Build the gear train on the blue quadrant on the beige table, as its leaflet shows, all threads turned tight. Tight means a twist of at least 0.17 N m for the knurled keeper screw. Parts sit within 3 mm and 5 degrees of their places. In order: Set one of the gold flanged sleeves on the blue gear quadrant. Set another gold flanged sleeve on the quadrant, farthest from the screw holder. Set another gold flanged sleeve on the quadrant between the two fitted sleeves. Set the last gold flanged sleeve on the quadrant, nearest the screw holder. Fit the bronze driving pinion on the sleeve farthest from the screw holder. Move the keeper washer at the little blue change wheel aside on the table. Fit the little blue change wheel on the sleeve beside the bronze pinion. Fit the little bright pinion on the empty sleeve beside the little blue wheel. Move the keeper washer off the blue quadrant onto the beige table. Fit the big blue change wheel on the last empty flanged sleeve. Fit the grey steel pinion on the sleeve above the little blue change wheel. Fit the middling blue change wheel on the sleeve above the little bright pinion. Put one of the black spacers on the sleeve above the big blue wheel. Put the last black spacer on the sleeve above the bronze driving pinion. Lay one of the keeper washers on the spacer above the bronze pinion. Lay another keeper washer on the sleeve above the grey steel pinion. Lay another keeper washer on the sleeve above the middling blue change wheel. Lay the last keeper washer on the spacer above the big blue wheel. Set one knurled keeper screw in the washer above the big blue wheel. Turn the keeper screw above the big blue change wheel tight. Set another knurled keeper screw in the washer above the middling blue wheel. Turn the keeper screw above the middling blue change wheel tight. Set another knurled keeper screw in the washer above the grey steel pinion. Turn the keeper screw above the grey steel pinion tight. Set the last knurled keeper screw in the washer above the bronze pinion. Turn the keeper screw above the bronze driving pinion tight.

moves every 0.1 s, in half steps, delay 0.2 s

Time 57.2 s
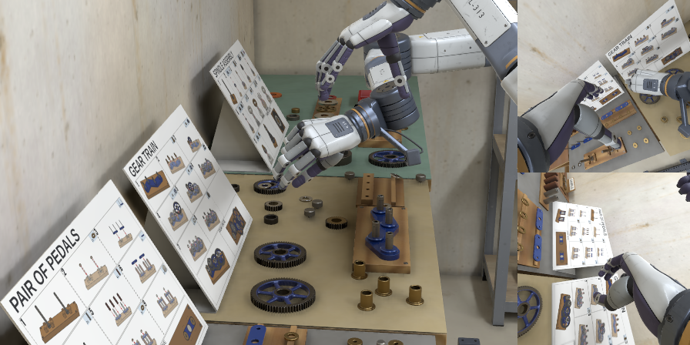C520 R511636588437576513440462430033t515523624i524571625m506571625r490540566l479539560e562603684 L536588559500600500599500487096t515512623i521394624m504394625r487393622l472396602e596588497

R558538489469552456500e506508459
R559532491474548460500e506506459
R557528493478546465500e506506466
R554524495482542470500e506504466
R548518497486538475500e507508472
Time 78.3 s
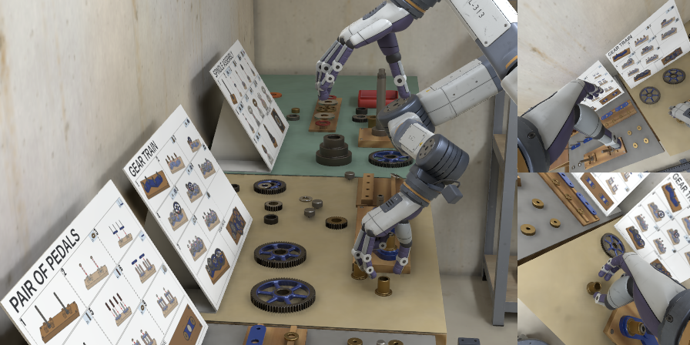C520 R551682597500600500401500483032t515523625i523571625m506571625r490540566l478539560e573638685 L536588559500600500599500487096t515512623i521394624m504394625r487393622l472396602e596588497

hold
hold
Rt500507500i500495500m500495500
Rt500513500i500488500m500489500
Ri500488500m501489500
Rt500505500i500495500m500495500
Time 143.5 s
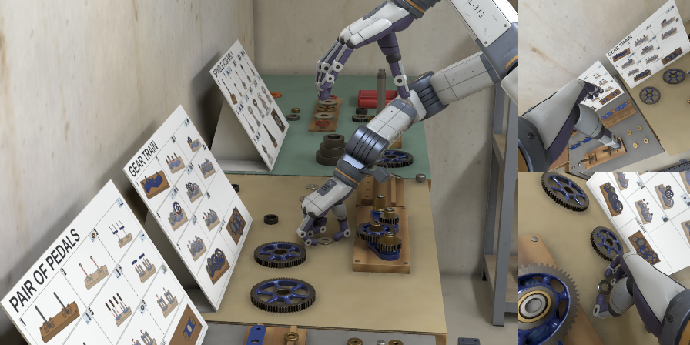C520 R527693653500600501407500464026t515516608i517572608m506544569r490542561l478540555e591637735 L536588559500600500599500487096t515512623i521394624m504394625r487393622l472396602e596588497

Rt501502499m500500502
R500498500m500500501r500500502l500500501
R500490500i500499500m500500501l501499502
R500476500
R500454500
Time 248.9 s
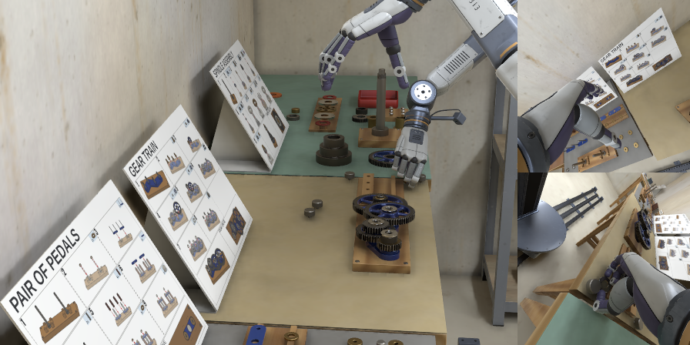C520 R585693739478597505490503401017t517523607i517568608m506543575r490540566l478539559e656598786 L538588574500600500599500487096t515512623i521394624m504394625r487393622l472396602e598588512

Rm500500497r500500497l501500497
Rt500504499i500497499m500500497
Rm500500497r500500497l500500497
Rm500500497r500500497
Rm500500497l500501498
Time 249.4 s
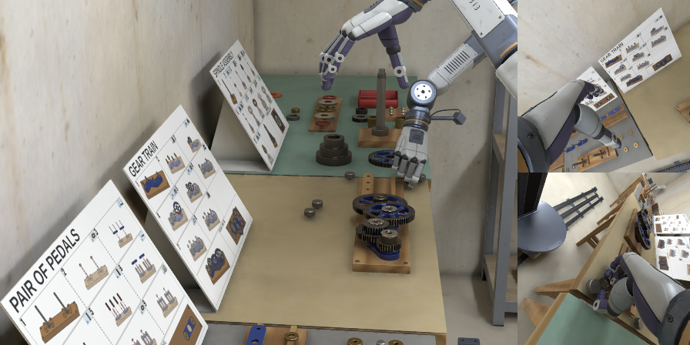C520 R585693739478597505490503401015t517524606i517567607m506544572r490540563l479539557e656598786 L538588574500600500599500487096t515512623i521394624m504394625r487393622l472396602e598588512

R500500500m500500497r500501498
R500494500
R500486500
R500482500
R499478498
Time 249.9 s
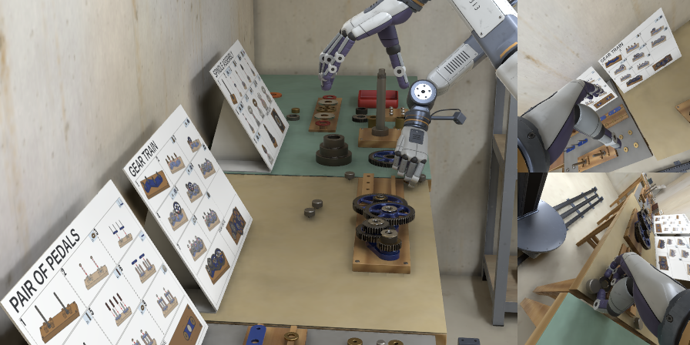C520 R585693739478597505490503401015t517525607i517567608m506544567r490541560l479540554e657598786 L538588574500600500599500487096t515512623i521394624m504394625r487393622l472396602e598588512

R496470491499502498500
R491462476499506498500
R478458446498512494500
R467460418497518493500
R458464398496522491500
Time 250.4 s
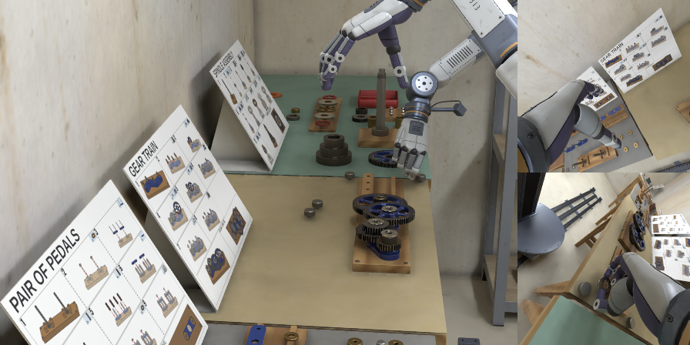C520 R584686737479598505488503401015t517525607i517567608m506544567r490541560l479540554e659598785 L538588574500600500599500487096t515512623i521394624m504394625r487393622l472396602e598588512

R455468391496526489500
R453468387496526489500
R456470388496526489500
R455468386494526489500
R458470388494528489500
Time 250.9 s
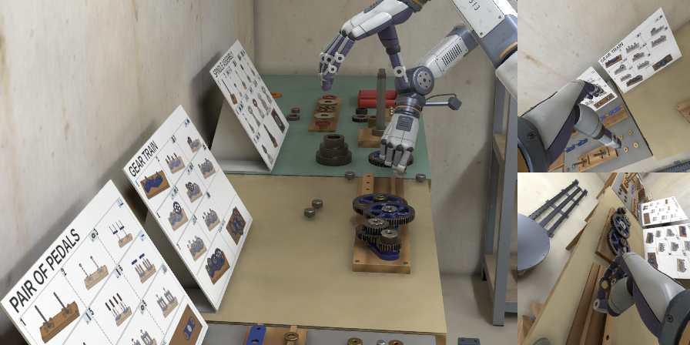C520 R575678714488599506471502404015t517525607i517567608m506544567r490541560l479540554e640598786 L538588574500600500599500487096t515512623i521394624m504394625r487393622l472396602e598588513

R457472392493526492500
R460474400493526492500e395504454
R467476416493522494500
R472480431495518493500
R482488453496512495500
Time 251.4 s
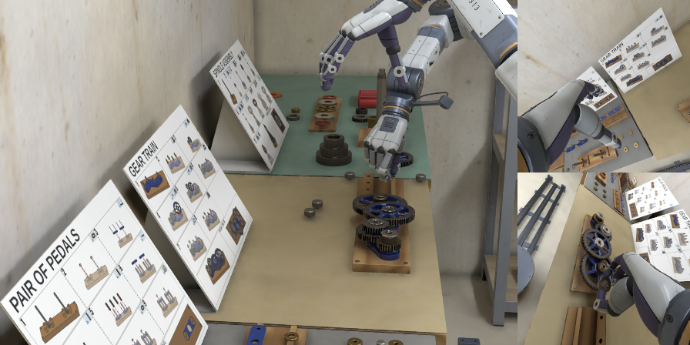C520 R564671687497600503451501413015t517525607i517567608m506544567r490541560l479540554e612598778 L538588574500600500599500487096t515512623i521394624m504394625r487393622l472396602e598588513

R489492472
R493498488
R496504495
R496506500
R498504501
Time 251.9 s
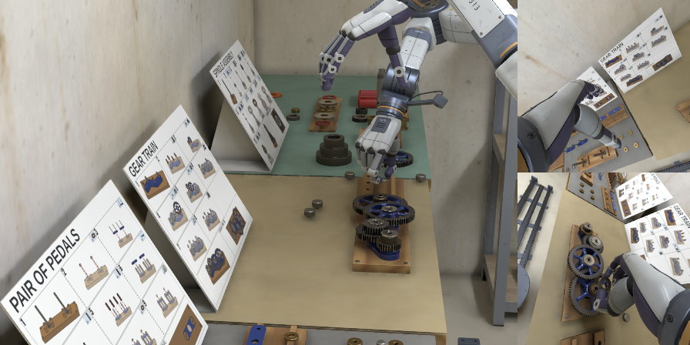C520 R560668675500600500444500417015t517525607i517567608m506544567r490541560l479540554e601599771 L538588574500600500599500487096t515512623i521394624m504394625r487393622l472396602e598588512

hold
R500502500500502500500
hold
hold
hold
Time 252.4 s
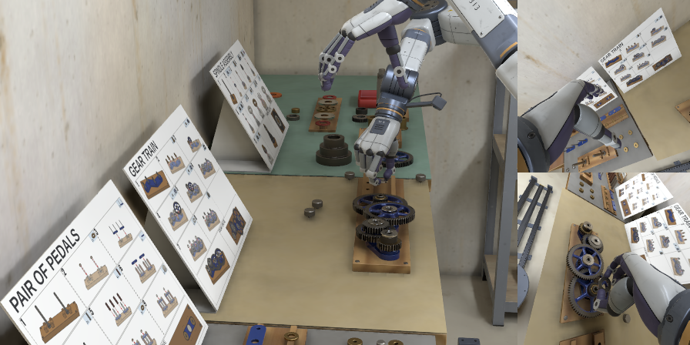C520 R559669675500600500443500418015t517525607i517567608m506544567r490541560l479540554e600600771 L538588574500600500599500487096t515512623i521394624m504394625r487393622l472396602e598588512

R501514504
R502528506
R502538506
R501538504
R501532502
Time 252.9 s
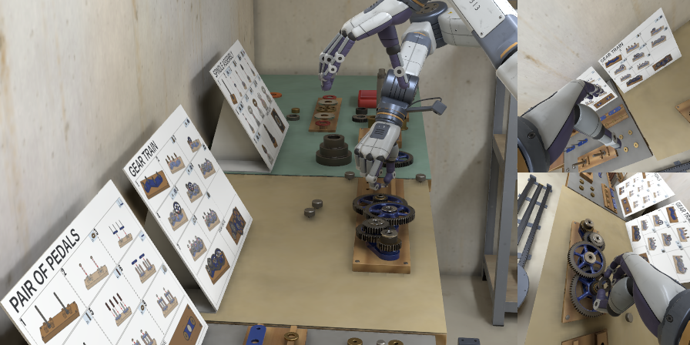C520 R560672676500600500443500418015t517525607i517567608m506544567r490541560l479540554e601601771 L538588574500600500599500487096t515512623i521394624m504394625r487393622l472396602e598588512

R500522500
hold
R500504500
hold
hold
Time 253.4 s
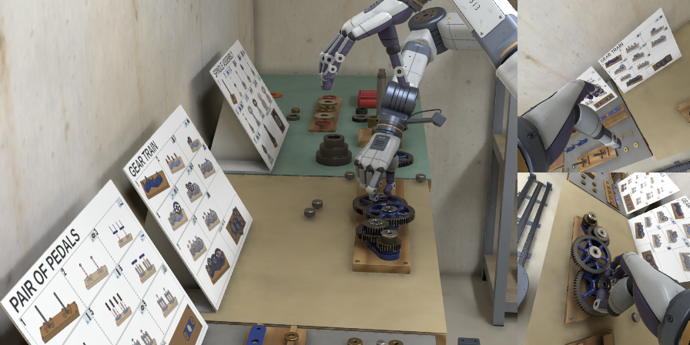C520 R560678676500600500443500418015t517525607i517567608m506544567r490541560l479540554e601605771 L538588574500600500599500487096t515512623i521394624m504394625r487393622l472396602e598588512

Rt500501500i500498500
R500500500t500500501i500499500
Rt500498500i500502500
Rt499495501i499504500
Rt498492501i499509500m500500502r500500502l500500501
Rt499495499i499507499m500500504r500499503l500500502
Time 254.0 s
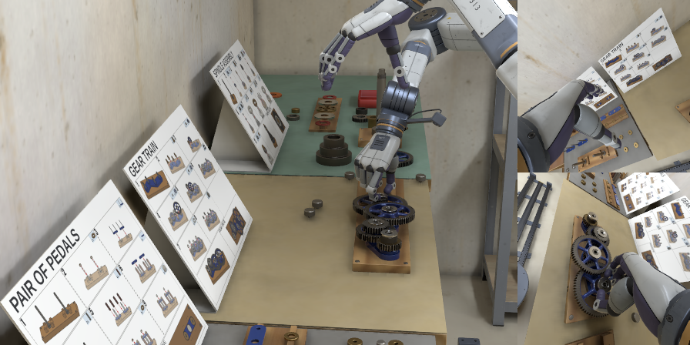C520 R560678676500600500443500418017t517524607i517568608m506544567r490541560l479540554e601605771 L538588574500600500599500487096t515512623i521394624m504394625r487393622l472396602e598588512

Ri500504500m500500505r500499504
Rm500500504l500500502
Rm500500503r500500502
R500498500r500500502l500500502
R500490500m500500501
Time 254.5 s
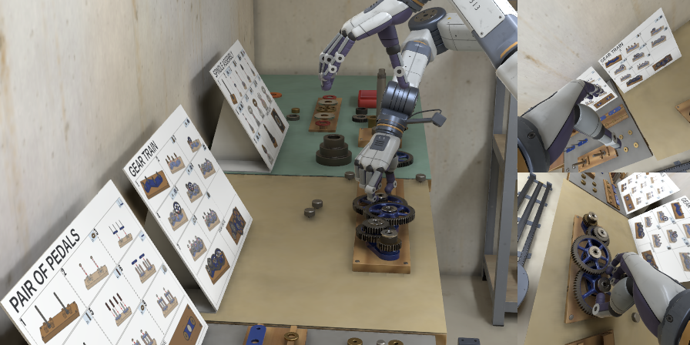C520 R560678676500600500443500418026t516518606i517576608m506543573r490540564l478540557e601605771 L538588574500600500599500487096t515512623i521394624m504394625r487393622l472396602e598588512

R500474500
R500454500l501499501e502470506
R500436500l501499501e501458504
R500438500
R500452500
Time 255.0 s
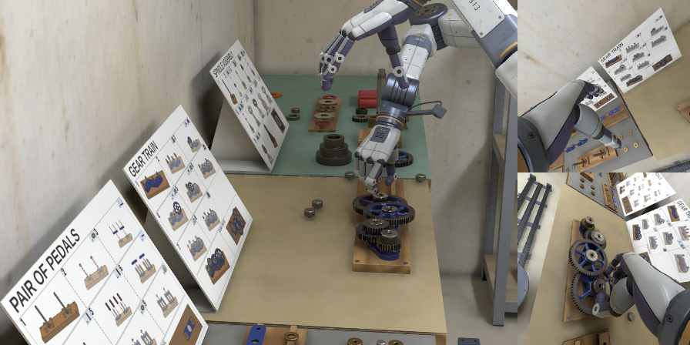C520 R560672676500600500443500418026t516518606i517576608m506543574r490540566l479540559e601603771 L538588574500600500599500487096t515512623i521394624m504394625r487393622l472396602e598588512

R500472500
hold
hold
hold
hold
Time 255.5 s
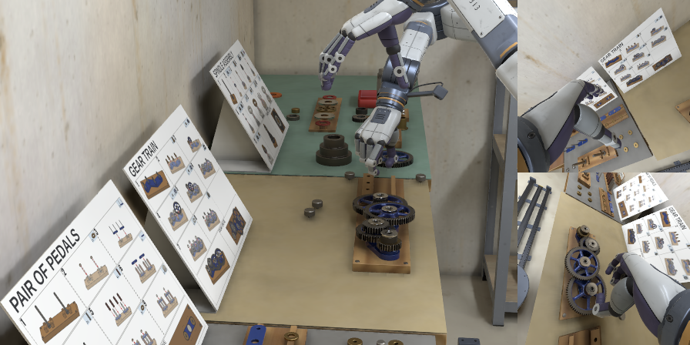C520 R560663676500600500443500418026t516518606i517576608m506543574r490540566l479539559e602596772 L538588574500600500599500487096t515512623i521394624m504394625r487393622l472396602e598588512

B500505500
B500513500
B500524500
B500534500
B500544501
B500551501
B500557500
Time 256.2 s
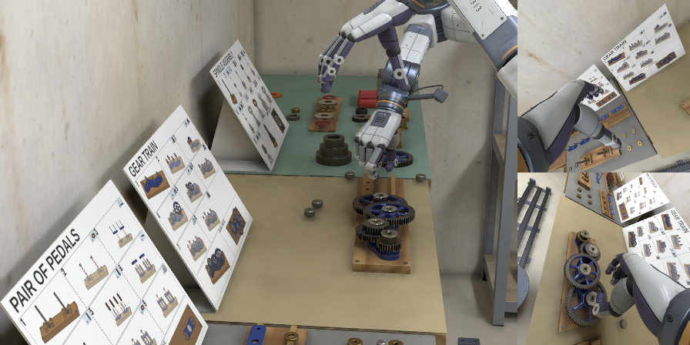C520 R559663669500600500443500418026t516518606i517576608m506543574r490540566l479539559e601597764 L537588566500600500599500487096t515512623i521394624m504394625r487393622l472396602e597588504

B500564500
B500568500
B500572501
B500574501
B501573501
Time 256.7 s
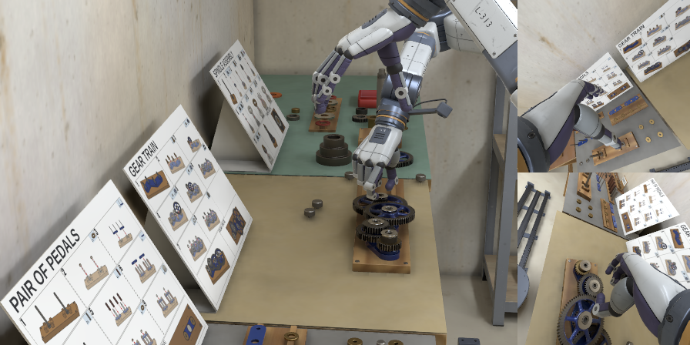C520 R555663639500600500443500418026t516518606i517576608m506543574r490540566l479539559e597597734 L534588536500600500599500487096t515512623i521394624m504394625r487393622l472396602e593588475

B501572500
B500569500
B500565501
B500561501
B500553500
